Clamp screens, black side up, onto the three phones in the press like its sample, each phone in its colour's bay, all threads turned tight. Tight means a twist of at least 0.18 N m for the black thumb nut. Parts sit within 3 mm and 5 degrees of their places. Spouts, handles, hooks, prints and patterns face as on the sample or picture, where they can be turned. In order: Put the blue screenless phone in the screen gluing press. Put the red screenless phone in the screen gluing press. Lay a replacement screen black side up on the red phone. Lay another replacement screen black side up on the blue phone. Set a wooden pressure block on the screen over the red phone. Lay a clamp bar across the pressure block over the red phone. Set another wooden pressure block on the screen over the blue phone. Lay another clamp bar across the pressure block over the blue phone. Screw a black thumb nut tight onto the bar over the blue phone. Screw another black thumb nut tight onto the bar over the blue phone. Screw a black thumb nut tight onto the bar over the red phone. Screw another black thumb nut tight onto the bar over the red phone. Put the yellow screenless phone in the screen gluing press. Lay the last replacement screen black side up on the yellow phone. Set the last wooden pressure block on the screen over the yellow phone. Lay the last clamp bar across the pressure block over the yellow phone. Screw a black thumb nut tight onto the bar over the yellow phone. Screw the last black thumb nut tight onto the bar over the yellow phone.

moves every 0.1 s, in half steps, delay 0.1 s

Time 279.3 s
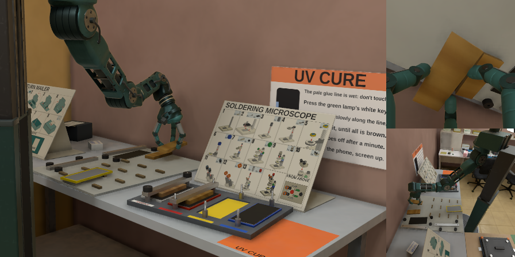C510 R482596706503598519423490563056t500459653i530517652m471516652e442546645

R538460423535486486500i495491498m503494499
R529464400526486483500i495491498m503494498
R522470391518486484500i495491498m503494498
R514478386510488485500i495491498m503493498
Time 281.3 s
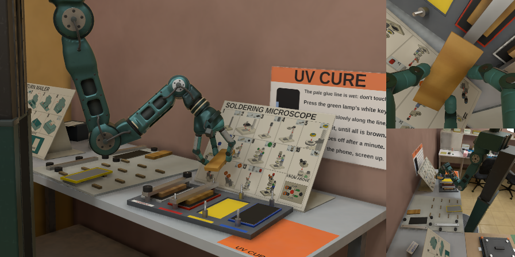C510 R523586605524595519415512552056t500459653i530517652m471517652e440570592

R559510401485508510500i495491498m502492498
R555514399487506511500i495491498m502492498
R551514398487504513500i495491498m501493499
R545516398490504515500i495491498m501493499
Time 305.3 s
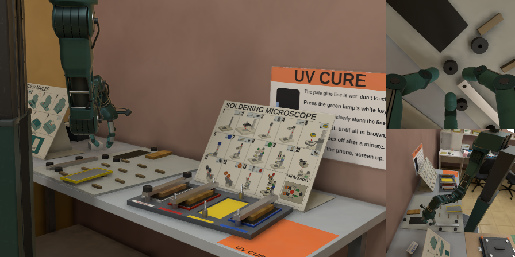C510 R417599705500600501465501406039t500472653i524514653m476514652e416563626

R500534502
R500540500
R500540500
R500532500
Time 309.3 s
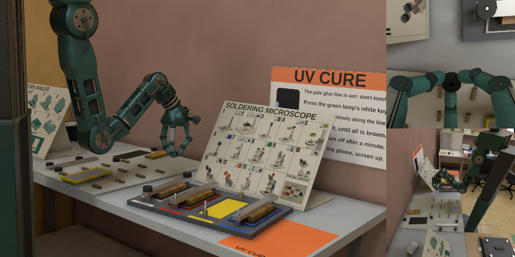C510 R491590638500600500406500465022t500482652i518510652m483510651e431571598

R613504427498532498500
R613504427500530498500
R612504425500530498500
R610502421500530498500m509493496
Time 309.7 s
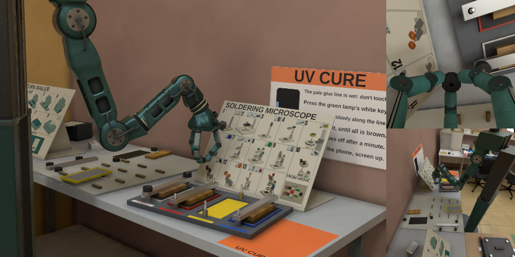C510 R514591623499600501401499487022t500482652i518510652m483510651e443568598

R608504418498528498500m509493496
R603504414498528498500m509493496
R601504408500528498500m509493496
R594504405500526498500m509493496
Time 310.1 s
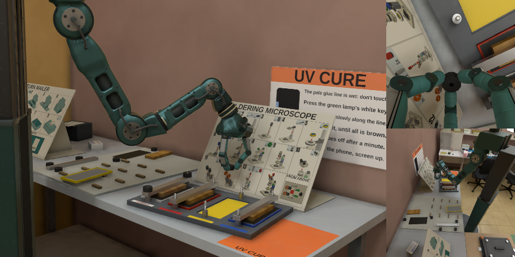C510 R535592605499600500400499508022t500482652i518510652m483510652e458563596

R590506402500526498500m509493496
R578508407498524498500m509493495
R569508414498522498500m509493495
R554508426498518498500m509493495
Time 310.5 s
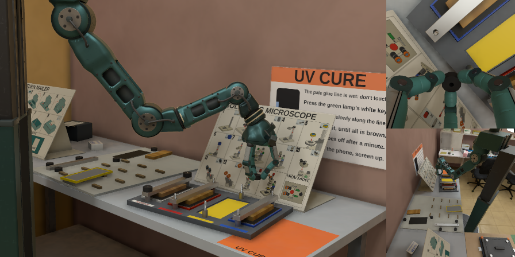C510 R554594583499600500404499527022t500482652i518510652m483510652e474553588

R540506441500514498500m508493496
R526506459500510498500m508493496
R517504472500506498500m508493496
R508502485m509493495
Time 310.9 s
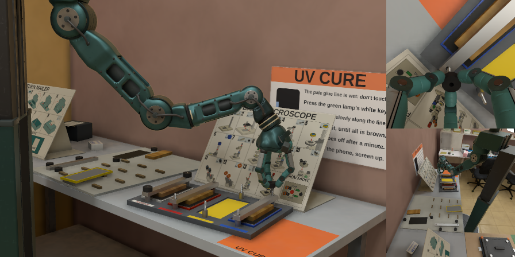C510 R560595573500600500406500535022t500482652i518510652m483510652e479549584

Rm509493495
Rm509493495
Rm508493495
R500500502m508493496
R500504502m508493496
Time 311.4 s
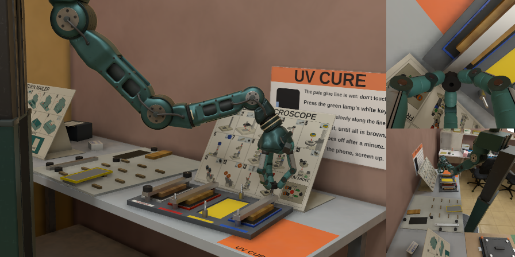C510 R560595573500600500406500535022t500482652i518510652m483510652e479548583

R500508502m508493496
R500512502m509493495
R500512502m509493495
R500512500m509493495
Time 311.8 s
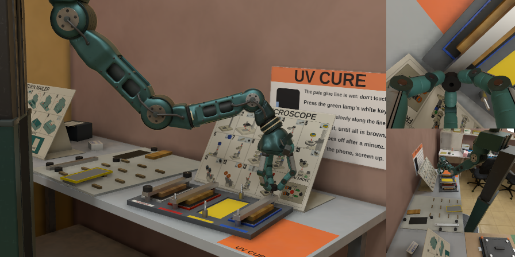C510 R560597573500600500406500535022t500482652i518510652m483510652e479549583

R500512500m508493496
R500512500m508493496
R500510500m508493496
R500506500m508492496
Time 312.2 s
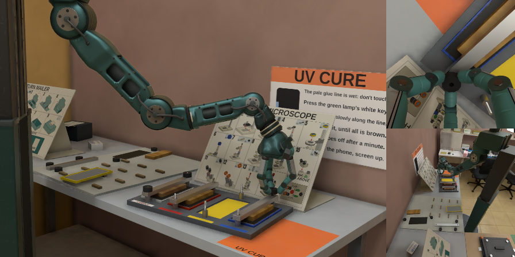C510 R561599573500600500406500535022t500482652i518510652m483510652e479549584

Rm509492495
Rm509492495
Rm509492495
Rt500507497m508492495
R500502500t500503499i495497498m504496498
R498502502t500499500i500500501m500500501
R496500504i501501500m499500500
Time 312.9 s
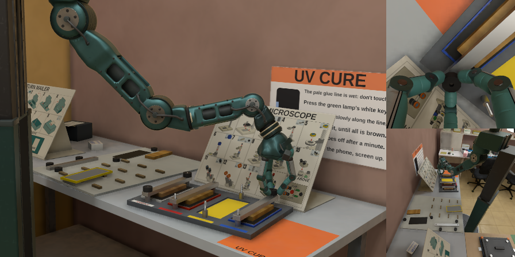C510 R560600573500600500406500535023t500482652i518510652m482510652e478549584

R495502507t500499500i501501500m499501500
R495502507t500499499i502501499m498501499
R495500507t500498500i503502500m497502500
R491500511t500491499i507504500m493504500
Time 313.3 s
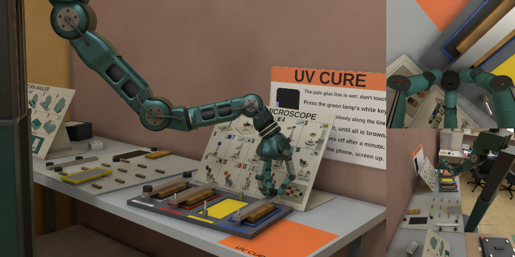C510 R560600574500600500406500535029t500477652i520512652m480511652e477550584

R488498515t500491499
R482498502t500492499
R475500475
R462500468m499501500
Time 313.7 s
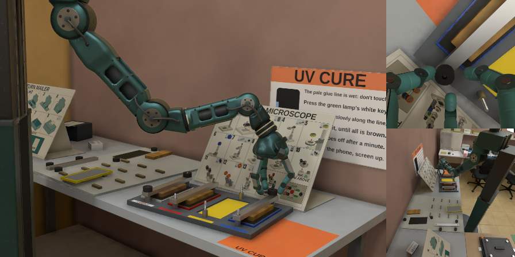C510 R557600575500600500406500535046t500466652i526515652m475515652e476552585

R450500487t500502500
R458500519t500504500
R475500545t500506499
R504500554t500507499
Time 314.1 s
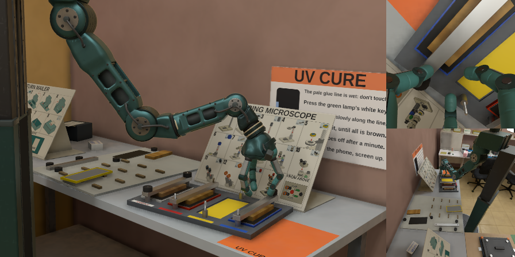C510 R548600573500600499407500536047t500464653i526515652m474515652e467558585

R534500557t500507499
R553498526
R555500490t500496502
R532502458t500495502
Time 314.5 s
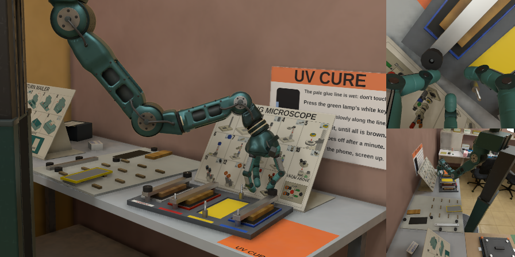C510 R554600581500600500406500535040t500475651i526515652m474515652e472555587

R504500441t500494502
R470500447t500496501
R447500474
R451500511
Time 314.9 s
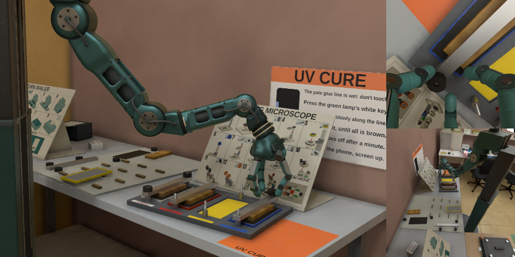C510 R554600572500600500406500535047t500466653i526515652m474515652e473553583

R469500544t500504499
R500500552
R532500551t500502500
R551500524
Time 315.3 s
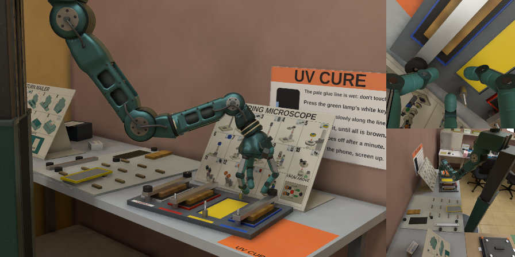C510 R548600578500600500406500535042t500473651i526515652m474515652e467558586

R554502494t500496502
R536500462t500495502
R510500443t500494502
R478500446t500495501
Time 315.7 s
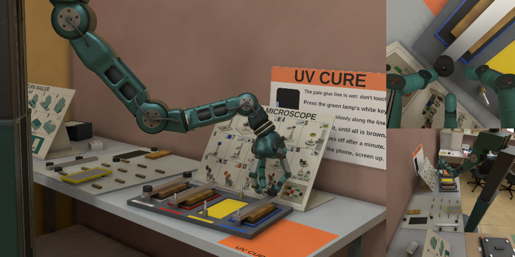C510 R557600578500600500406500534044t500469653i526515652m474515652e475552586

R452500467
R448500502t500503499
R460502535t500506498
R492500553t500506498
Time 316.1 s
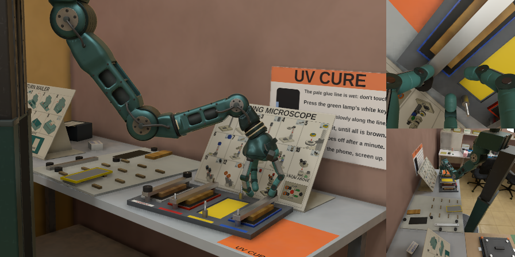C510 R549600572500600500406500535047t500465654i526515652m474515652e469557583

R524500556t500505498
R548500533
R554502500t500498501
R538500466t500497501
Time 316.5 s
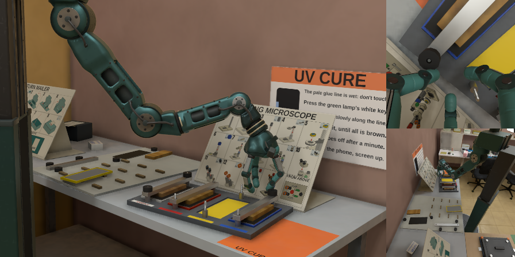C510 R553600581500600500406500535041t500474651i526515652m474515652e471555587

R512500446t500496501
R505500451t500496501
R514500476
R522498498t500502500
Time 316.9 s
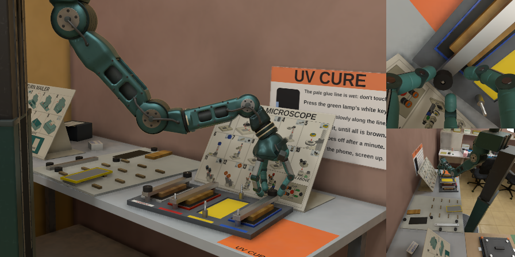C510 R558600573500600500406500535045t500468652i526515652m474515652e475552584

hold
hold
hold
hold
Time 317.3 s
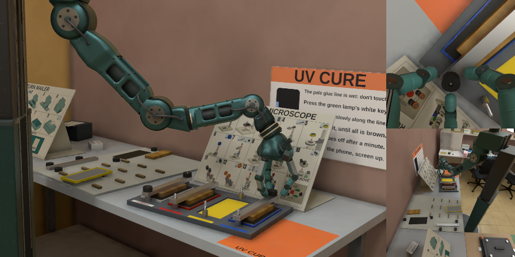C510 R560600573500600500406500535044t500469652i526515652m474515652e478549584

hold
R483498496
R465498492
R449498492
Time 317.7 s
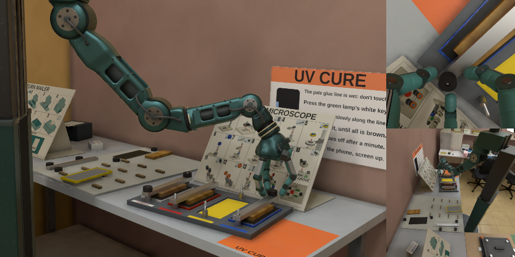C510 R558600573500600500406500535044t500469652i526515652m474515652e477550584

R446498500
R454502523t500504499
R473502545
R506500554t500506498
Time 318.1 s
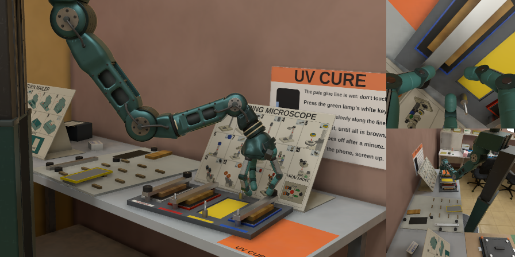C510 R548600573500600499407500536046t500467653i526515652m474515652e468557584

R536500550t500503499
R552500518
R551502484t500497501
R525500457t500496501
